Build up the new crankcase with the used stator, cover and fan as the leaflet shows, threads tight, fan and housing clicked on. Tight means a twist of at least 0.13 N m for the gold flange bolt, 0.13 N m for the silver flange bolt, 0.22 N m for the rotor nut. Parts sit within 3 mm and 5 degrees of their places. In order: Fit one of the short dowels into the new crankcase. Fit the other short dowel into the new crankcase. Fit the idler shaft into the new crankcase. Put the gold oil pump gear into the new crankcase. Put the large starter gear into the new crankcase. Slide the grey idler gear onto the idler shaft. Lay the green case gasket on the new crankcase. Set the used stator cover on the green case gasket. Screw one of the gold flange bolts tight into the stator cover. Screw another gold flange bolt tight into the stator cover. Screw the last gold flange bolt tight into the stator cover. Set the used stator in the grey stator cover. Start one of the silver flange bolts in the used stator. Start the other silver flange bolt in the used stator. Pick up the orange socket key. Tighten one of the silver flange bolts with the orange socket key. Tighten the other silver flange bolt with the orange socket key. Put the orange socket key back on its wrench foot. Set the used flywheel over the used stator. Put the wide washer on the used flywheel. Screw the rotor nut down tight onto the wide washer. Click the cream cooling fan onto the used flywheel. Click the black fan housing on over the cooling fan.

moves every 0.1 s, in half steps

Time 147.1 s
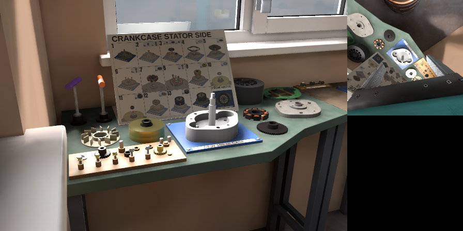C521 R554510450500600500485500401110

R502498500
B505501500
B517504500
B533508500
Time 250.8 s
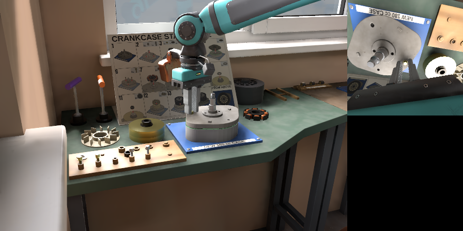C521 R513580466500600500430500429017

R502498500500366500500
R500498500500366500500
R502498498500368500500
R502498498500368500500
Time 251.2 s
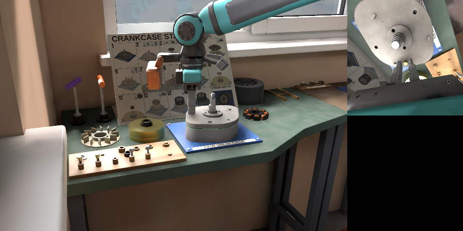C521 R513580466501600500506500400017

R502496498500366500500
R502496500498366500500
R502496500498366500500
R502498500500366500500
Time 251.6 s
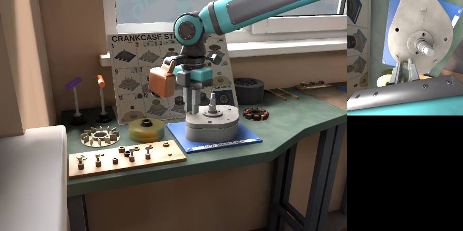C521 R513580466500600500578500437017

R502498498500366500500
R502498498500376500500
R502498498500394500500
R500498500500416500500
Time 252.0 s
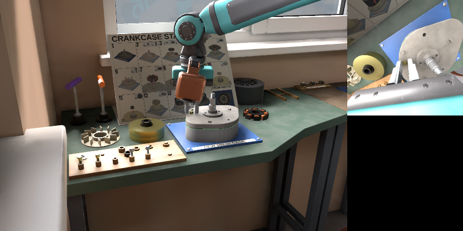C521 R513580466500600500600500506017

R502498500500436500500
R502498500500458500500
R502498498500478500500
hold
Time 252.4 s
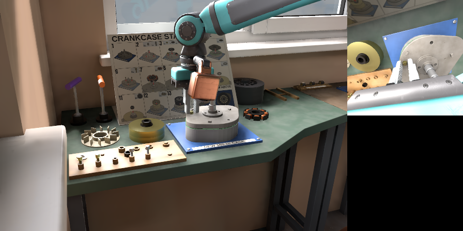C521 R513580466500600500595500531017

hold
R502498500500502500483
hold
R502498500500500500500
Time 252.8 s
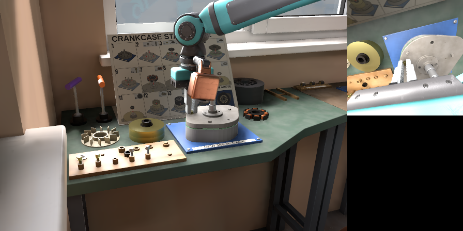C521 R513580466500600500595500530009

hold
R502498500500516500500
R502498500500544500500
R502498500500578500500
R502498500500606500500
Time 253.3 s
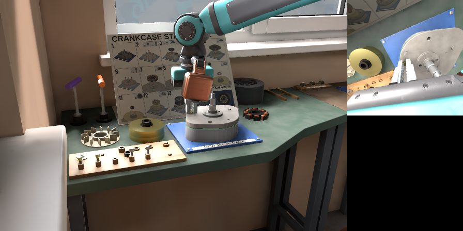C521 R513580466500600500600500508009

R502498500500624500500
R502498500500632500500
R502498500500634500500
R502498500500634500500
